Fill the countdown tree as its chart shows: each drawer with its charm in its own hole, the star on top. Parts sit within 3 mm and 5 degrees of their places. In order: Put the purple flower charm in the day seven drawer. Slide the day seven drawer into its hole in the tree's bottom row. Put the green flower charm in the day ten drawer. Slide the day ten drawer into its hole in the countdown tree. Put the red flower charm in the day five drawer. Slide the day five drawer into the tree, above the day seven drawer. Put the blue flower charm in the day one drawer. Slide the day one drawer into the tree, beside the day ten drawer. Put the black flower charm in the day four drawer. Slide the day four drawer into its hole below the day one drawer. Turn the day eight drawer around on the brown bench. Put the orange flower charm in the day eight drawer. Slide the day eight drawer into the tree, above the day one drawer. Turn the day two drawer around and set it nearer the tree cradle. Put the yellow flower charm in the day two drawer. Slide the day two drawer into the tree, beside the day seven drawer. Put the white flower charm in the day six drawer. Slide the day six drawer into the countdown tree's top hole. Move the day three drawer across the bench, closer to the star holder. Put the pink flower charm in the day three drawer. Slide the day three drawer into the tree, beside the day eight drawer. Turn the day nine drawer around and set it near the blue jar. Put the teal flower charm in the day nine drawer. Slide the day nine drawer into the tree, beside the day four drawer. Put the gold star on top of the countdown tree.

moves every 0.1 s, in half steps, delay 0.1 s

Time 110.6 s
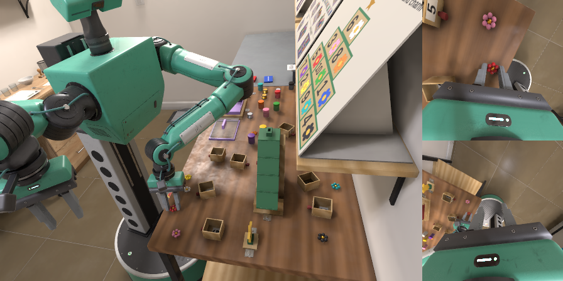C536 R413599329500600501410500457041e320545335 L442670390499598479400500503027e509598464

L548458453500514500500
L564452441500516500500e503468498
L575460436500520500500e501476497
L582472439499520498500e498486494
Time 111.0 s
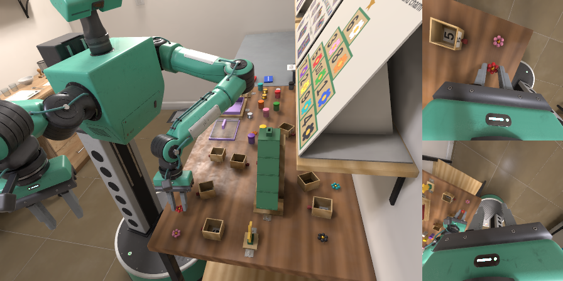C536 R413599329500600501410500457041e320545335 L452661381497598480401500514027e510592464

L586494448499514498500e499502498
L583510459499508498500e499516503
L564514474499506498500e498512501
L539514486499504498500e497512499
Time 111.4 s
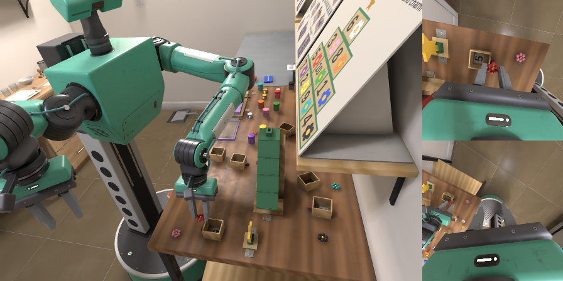C536 R413599329500600501410500457041e320545335 L471659369495598480403500525027e511592464

L516504494e497502495
L503500501
L498498504500500500500
hold
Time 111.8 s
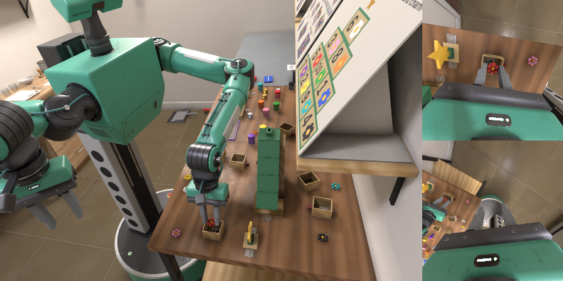C536 R413599329500600501410500457041e320545335 L476661366495598480404500527027e510593464

L499498503
R499498503
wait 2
L501500502
L503500501
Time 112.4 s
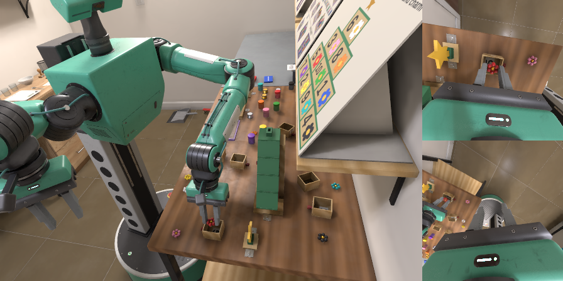C536 R413599329500600501410500457041e320545335 L476661366495598480404500527027e510593464

L502502499500498500500
L500506500
L499510503
L499508503
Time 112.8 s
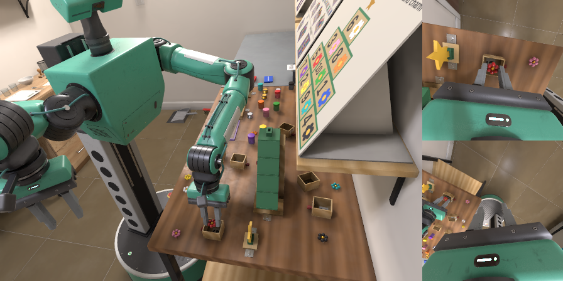C536 R413599329500600501410500457041e320545335 L476663366495598480403500526027e510593463

L499508503
L499508503
L498510501
L498510501
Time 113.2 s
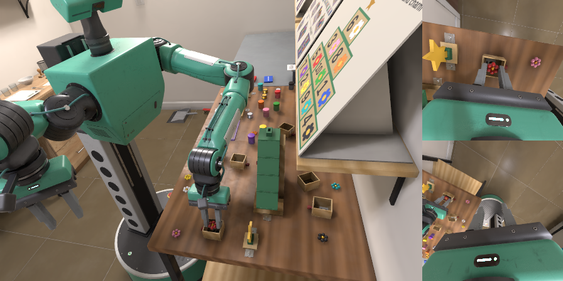C536 R413599329500600501410500457041e320545335 L477665366495598480403500526027e510595464

L499508503
L499506503
L499508503
L499508503
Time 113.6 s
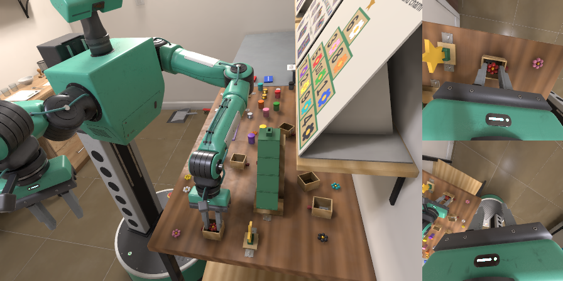C536 R413599329500600501410500457041e320545335 L477668366495598480403500526027e510596463

L499508503
L499508503
L497508502500500500510
L497502502498500501506
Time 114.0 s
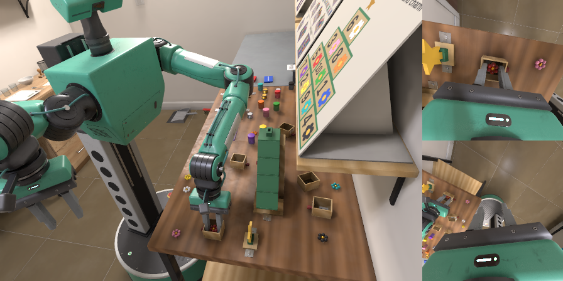C536 R413599329500600501410500457041e320545335 L477670366495598480403500526027e509598463

hold
L499502503
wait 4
L499502503500500500494
hold
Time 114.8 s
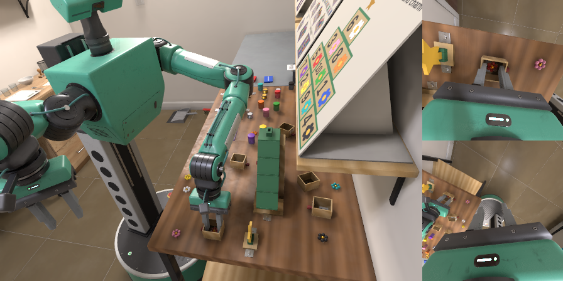C536 R413599329500600501410500457041e320545335 L476670366494598480403500526029e509598464

hold
hold
hold
hold
L499480503499500498500
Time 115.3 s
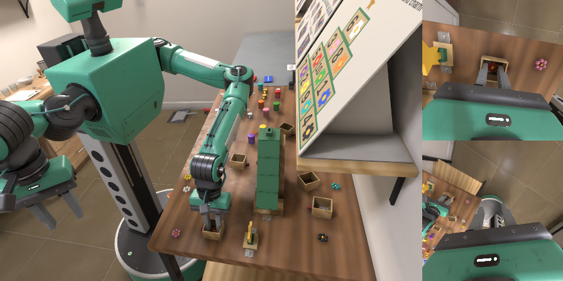C536 R413599329500600501410500457041e320545335 L477670366494598480403500526023e509598464

L499464503
L498456501499496498500
L498456501497490499540e502474496
L496468501494472502540e504480502
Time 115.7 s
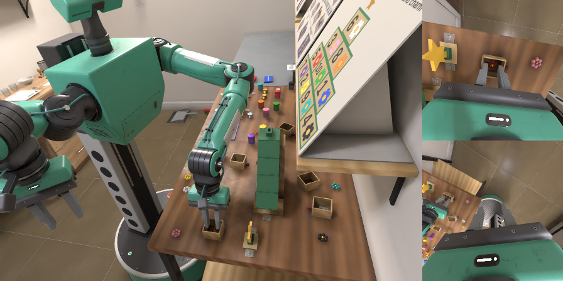C536 R413599329500600501410500457041e320545335 L477664366495598479403501525023e510595464

L494484502489454502540e503490501
L491492501488442501520
L491492501487436499500
L489492502486436497500
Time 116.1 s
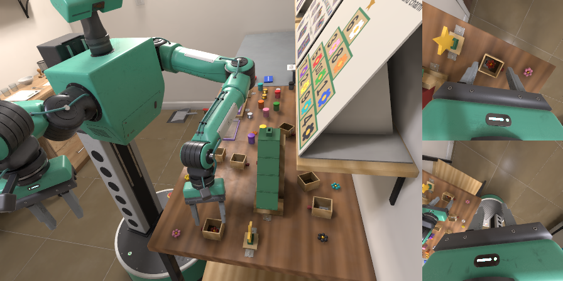C536 R413599329500600501410500457041e320545335 L475660366503596473400501493066e511592465

L491494504486436497500
L491494504487434494500e482498476
L491494504488434493500e476500471
L492494506489436491500e470504465
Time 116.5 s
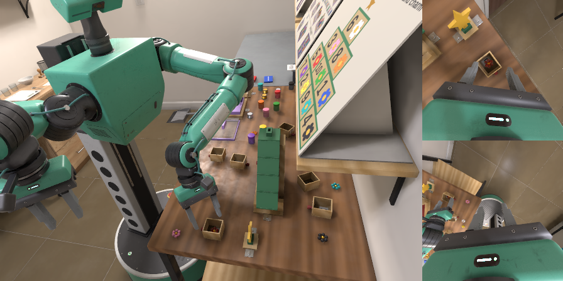C536 R413599329500600501410500457041e320545335 L474659366520593470416501446066e509591462

L493494507489434491500e468504463
L494494509491436489500
L494494509493442490500
L494496506494456492500
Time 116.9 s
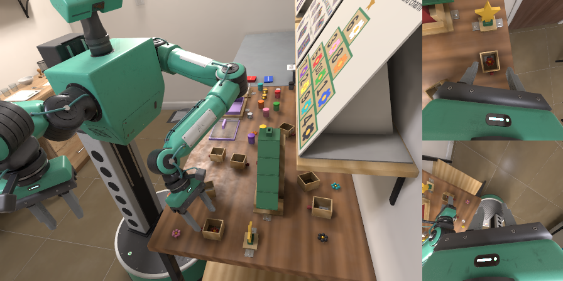C536 R413599329500600501410500457041e320546335 L472658367538589476446501416066e502592454

L496498505497472495500
L499498506501486497500
hold
hold
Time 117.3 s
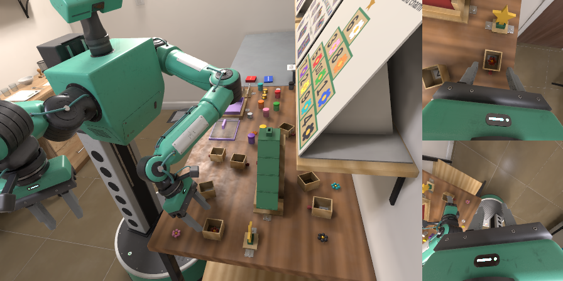C536 R413599329500600501410500457041e320546335 L472658368548587487473501404066e498594450

hold
L498498501
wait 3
L499510503497500499500
L501522502496500501500
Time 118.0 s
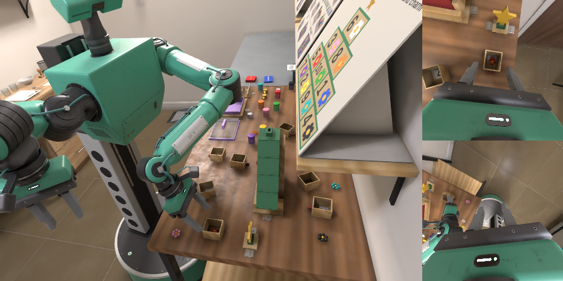C536 R413599329500600501410500457041e320546335 L472658368548587487473501404066e498594449

L503536501498498501500e496514501
L506544501
L501538502
L499524503
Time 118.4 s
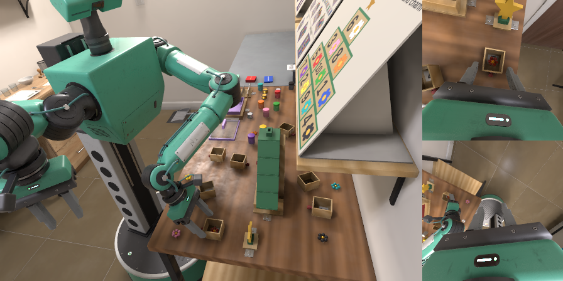C536 R413599329500600501410500457041e320545335 L473667367548587487474500403066e497598450

L499508503
L499500503498500501460
L499498503498500501460
L499498503500500500460
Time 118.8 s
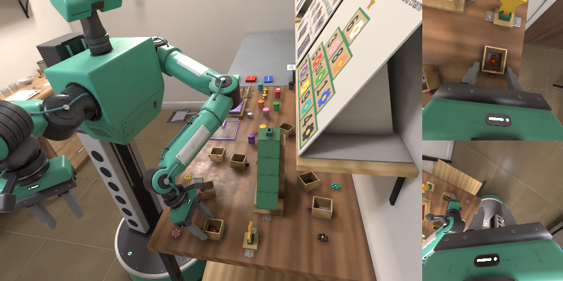C536 R413599329500600501410500457041e320545335 L473669367548587487474499403049e497600450

L498498501500500500490
L498496501500500500490
L499482503499500498490
L502468511
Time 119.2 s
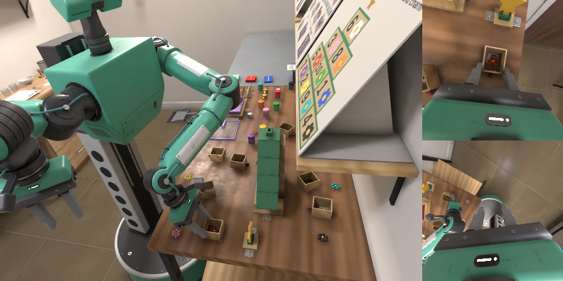C536 R413599329500600501410500457041e320545335 L472669367548587487474500403047e497600450

L512466540499498498500
L527470573499498496500e549476544
L539472599e565470565
L546470613499498496500e570470581
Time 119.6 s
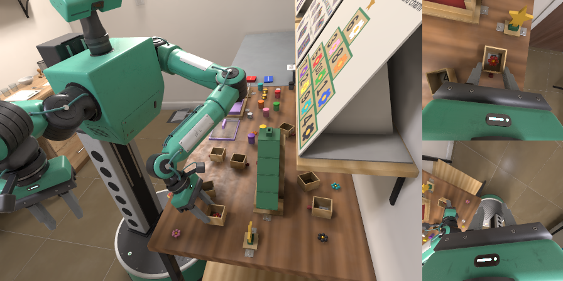C536 R413599329500600501410500457041e320545335 L476662378550585486474499403047e503596455

L551470617499498496500e566474588
L556466614501498494500e563468595
L567458602501498494500e553466594
Re505502497 L579446589501498494500e549454602
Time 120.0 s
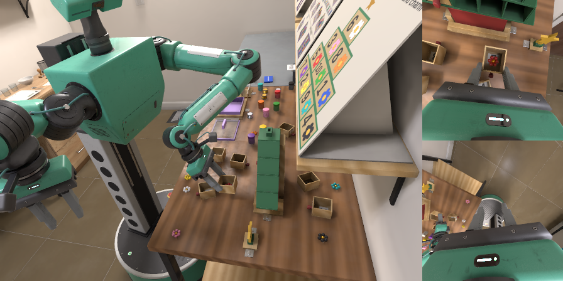C536 R413599329500600501410500457041e320545335 L488655402553583485475499403047e518589475

Re505500497 L579436579499498496500e540448600
L573436569499498496500e530452595
Re503500498 L556448552499498496500e519464572
L535468532e509476542
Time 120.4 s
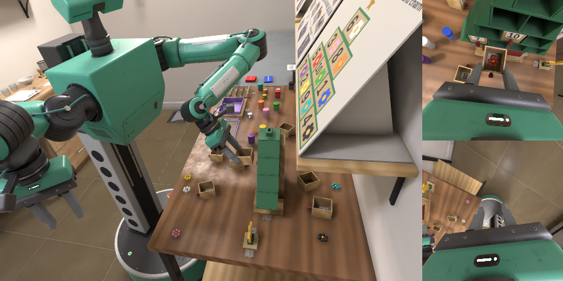C536 R413599329500600501410500457041e320546335 L504642418556581485476499403047e527579497

L517484515e503484519
Le499500503
hold
hold
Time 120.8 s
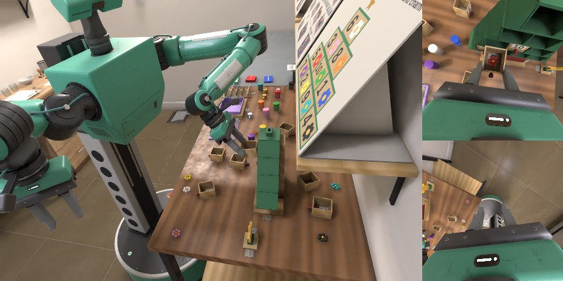C536 R413599329500600501410500457041e320545335 L508639420557581486476500403047e528576503

hold
L499498503
hold
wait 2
L503498501
